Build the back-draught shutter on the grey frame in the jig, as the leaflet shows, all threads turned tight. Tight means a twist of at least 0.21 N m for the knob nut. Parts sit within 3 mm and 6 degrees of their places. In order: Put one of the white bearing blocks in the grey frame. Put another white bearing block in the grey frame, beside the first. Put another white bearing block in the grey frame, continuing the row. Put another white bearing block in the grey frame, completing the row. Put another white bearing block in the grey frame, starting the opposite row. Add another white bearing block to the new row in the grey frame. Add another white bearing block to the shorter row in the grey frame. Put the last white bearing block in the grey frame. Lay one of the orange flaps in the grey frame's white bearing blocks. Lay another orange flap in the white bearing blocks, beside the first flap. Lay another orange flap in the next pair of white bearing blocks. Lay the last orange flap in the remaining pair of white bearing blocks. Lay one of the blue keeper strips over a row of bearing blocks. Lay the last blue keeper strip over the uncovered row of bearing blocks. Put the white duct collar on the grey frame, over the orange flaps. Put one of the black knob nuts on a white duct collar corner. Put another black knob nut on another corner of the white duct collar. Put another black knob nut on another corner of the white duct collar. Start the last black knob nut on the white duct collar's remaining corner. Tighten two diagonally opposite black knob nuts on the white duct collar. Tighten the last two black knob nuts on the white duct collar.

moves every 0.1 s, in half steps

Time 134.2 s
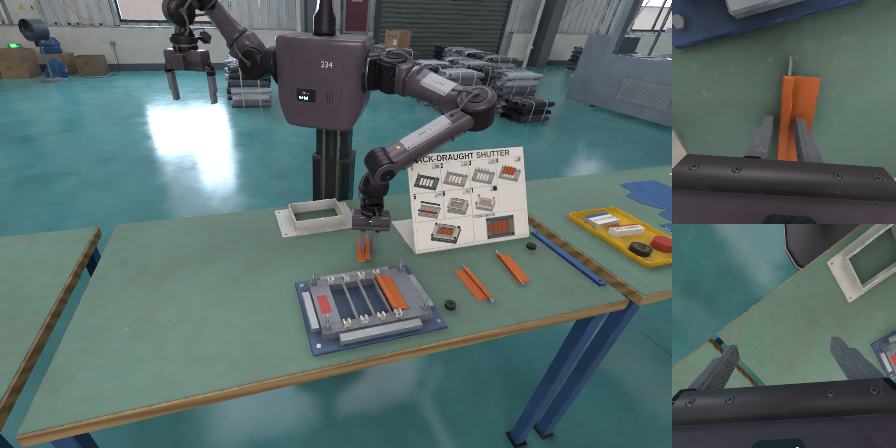C533 R400562500500600500597500475110e384489575 L527661464499600500400499504021e591555477

hold
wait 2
L500500503
L500494503501496498500
L502484501501490498500
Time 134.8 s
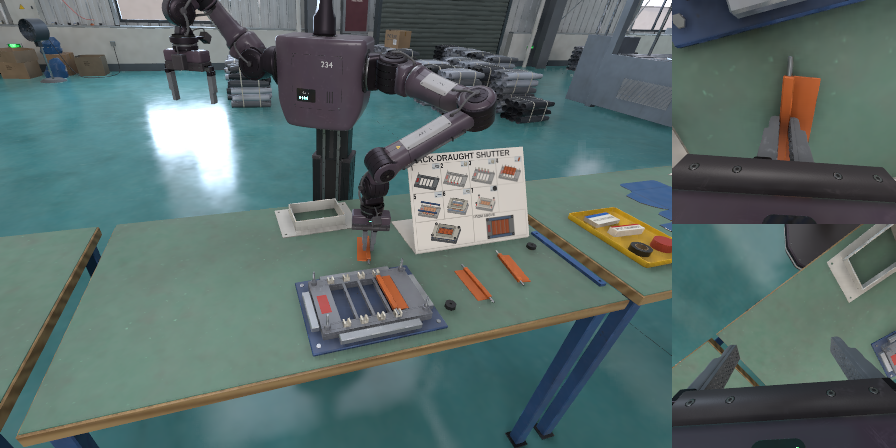C533 R400562500500600500597500475110e385489575 L528661464500600500400500503011e591555477

L498472499500480500500
L498468499500470500500
L497468495500464500500
L496470489500462500500
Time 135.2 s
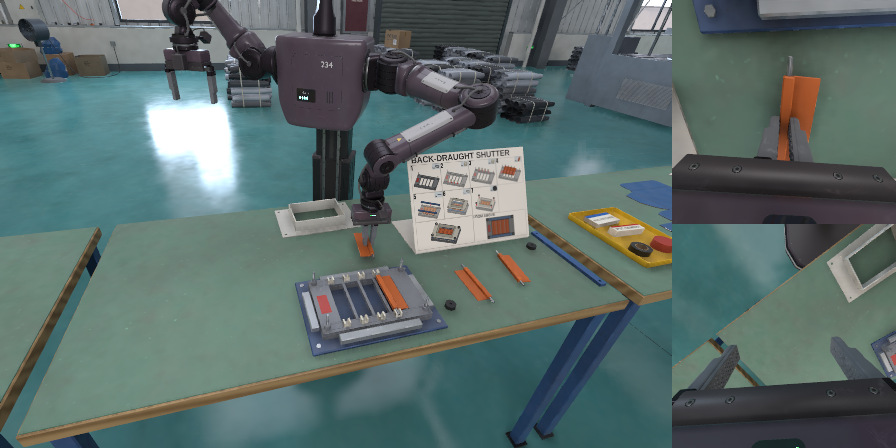C533 R400562500500600500597500475110e385489575 L527655463500600500402500482011e592553478

L496476483500462500500e495486493
L494478479500462500500e494488492
L493480478498462499500
L491484479498462499500
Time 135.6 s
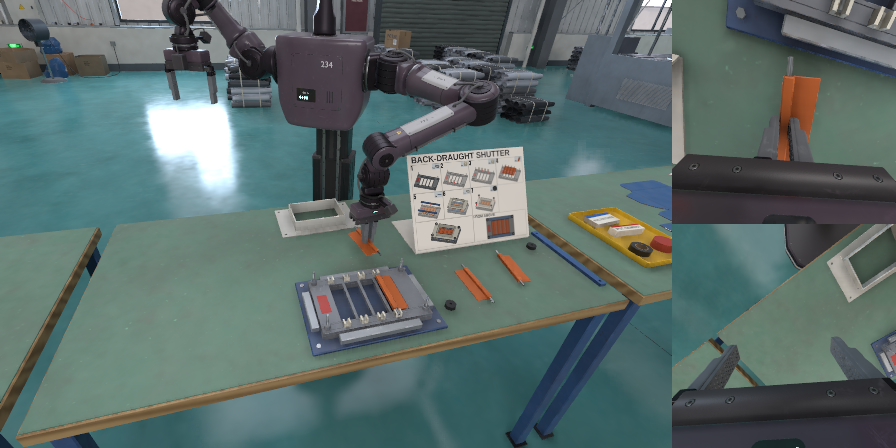C533 R400562500500600500597500475110e384488575 L526650458500600500411500454011e591551477

L493486478500462500500
L494488476500462500500
L494488476500464500500
L495490475500464500500
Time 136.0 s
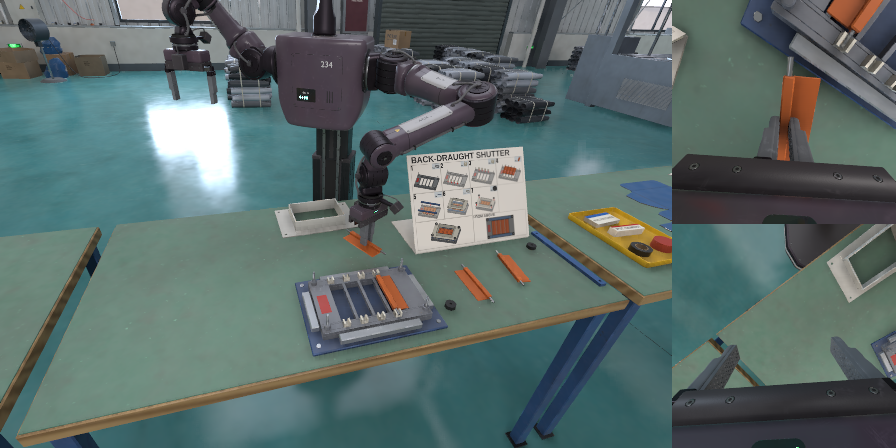C533 R400562500500600500597500475110e384488575 L524647453500600500428500430011e589551475

L497490476500462500500
L496490478498462499500
L496492478498462499500
L497492476499462502500
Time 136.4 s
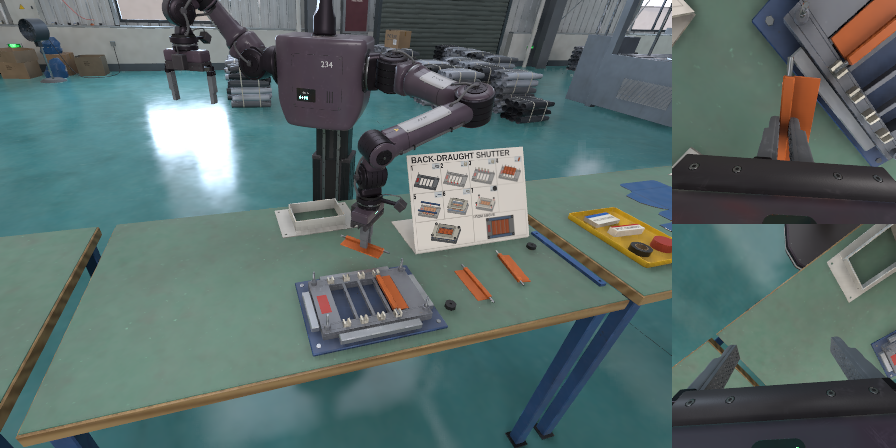C533 R400562500500600500597500475110e384488575 L523645447500600500452500412011e587552474

L497492476499462502500e491494492
L498492477500462500500
L497492476500464500500
L497494476500464500500
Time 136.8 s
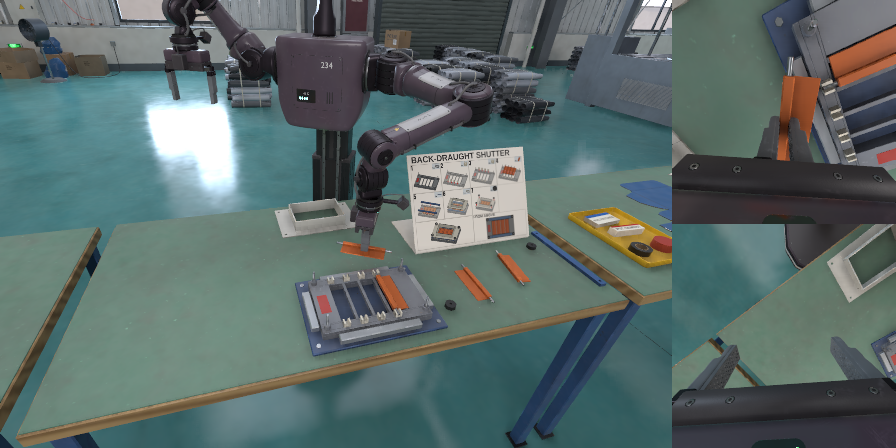C533 R400562500500600500597500475110e385489575 L522644441500600500479500402011e585551472

L498494477500462500500e484490488
L498494477500462500500e482484487
L497492476498462499500
L497494479500462500500
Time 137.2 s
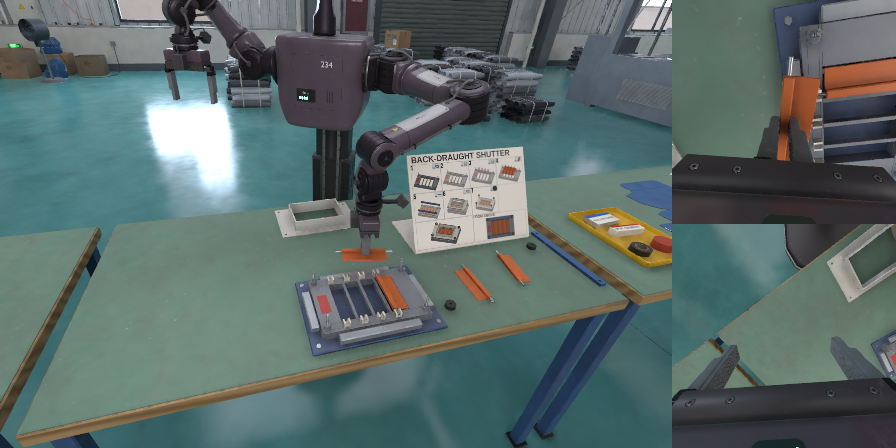C533 R400562500500600500597500475110e384489575 L522643436500600500508500400011e582549470

L498494477500462500500
L500496476500462500500
L498496477500464500500e482500490
L498496477497464500500e482486487
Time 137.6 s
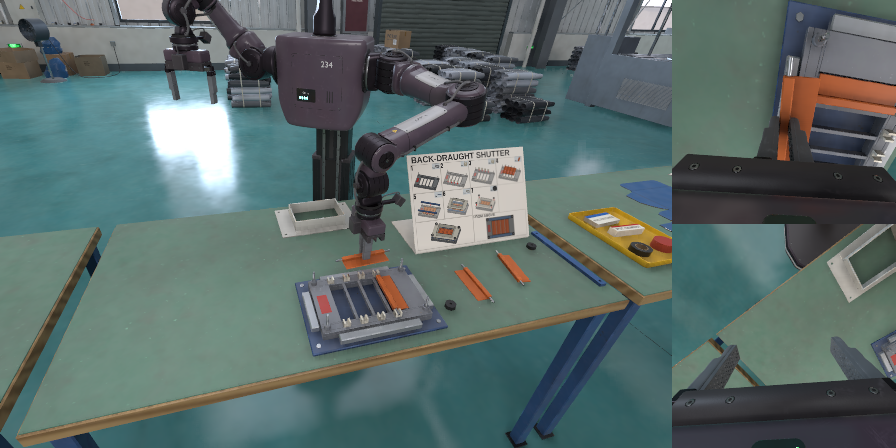C533 R400562500500600500597500475110e384488575 L521642430500600501537501407011e579550469

Re501500496 L500496476497462500500e482488490
L501494477500462500500e482500490
L501496477500462500500e482504493
Re500498494 L500500479500462500500e484506491
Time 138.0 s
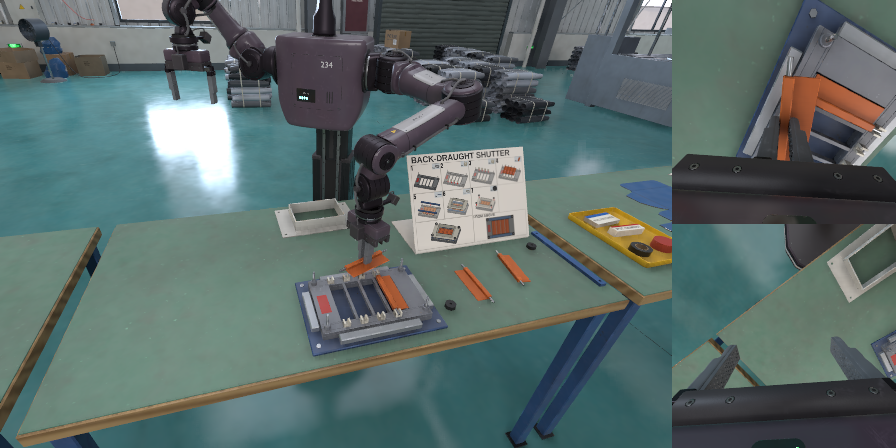C533 R400562500500600500597500475110e384488575 L521642425500600500562500422011e576549467

L500500479500464500500
L503500479500464500500
L502498476499462502500e481494489
L503500479500462500500e476484488
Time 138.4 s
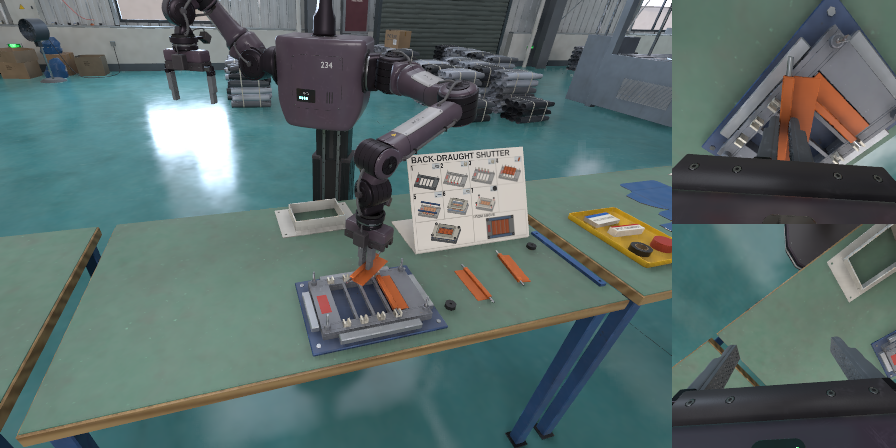C533 R400562500500600500597500475110e385489575 L521642419500600500582500443011e573549466

L504500477498462499500e477484490
L503502479497462500500e482496493
L505504478500462500500e481504494
L507506480500464500500
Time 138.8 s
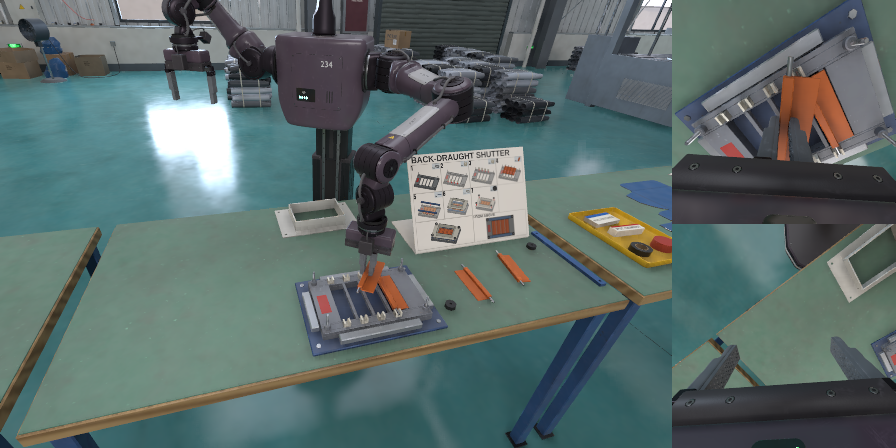C533 R400562500500600500597500475110e384489575 L522643414500600500595500469011e570547464

L504504480500464500500
L506508481500462500500
L506510481500462500500
L506514484500462500500
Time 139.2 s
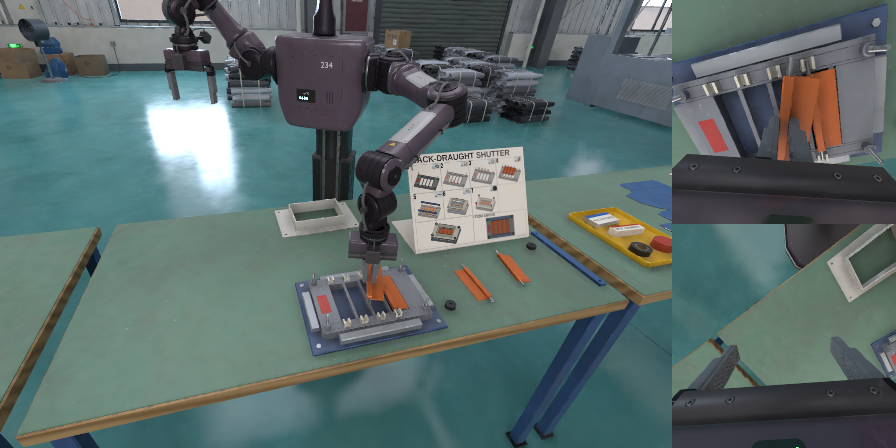C533 R400562500500600500597500475110e385489575 L523645409500600501600500498011e566550463

L503516487497464500500
L504518493497466500500
L501514498500474500500
L500510500500484500500
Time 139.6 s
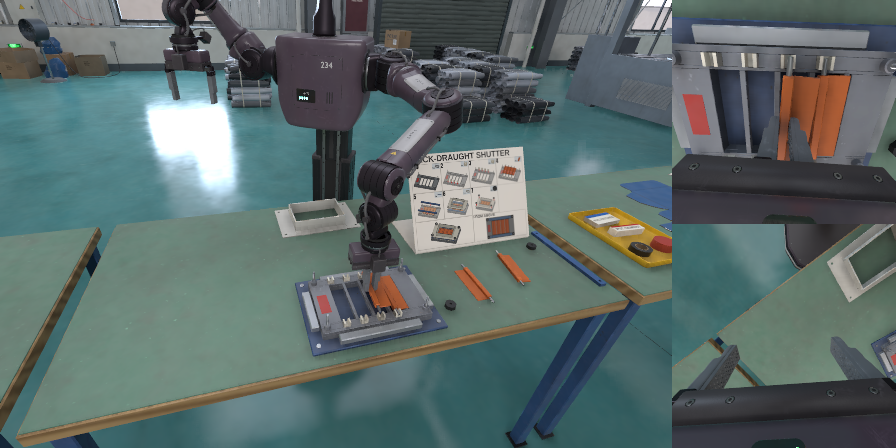C533 R400562500500600500597500475110e385489575 L524649407500600500597500523011e564553463

L502506501
hold
L500498503500500500500
hold
hold
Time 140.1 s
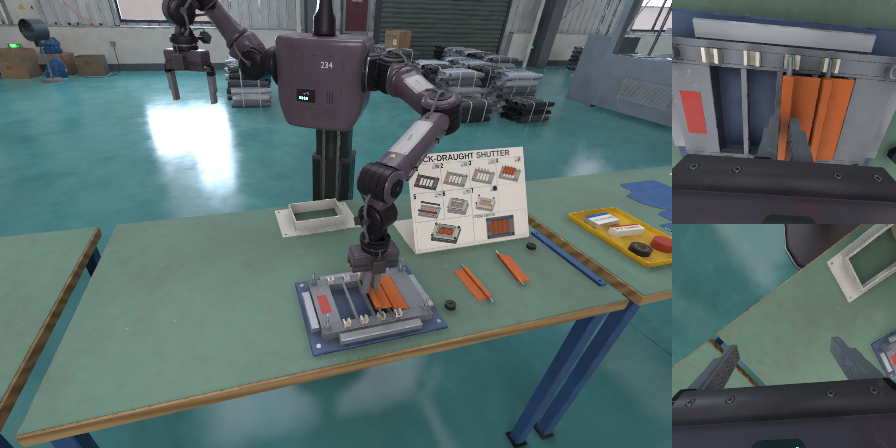C533 R400562500500600500597500475110e385489575 L524650407500600500597500526011e564554463

L503504503500498503500
L505510504
L505514504
L502514504499500502500
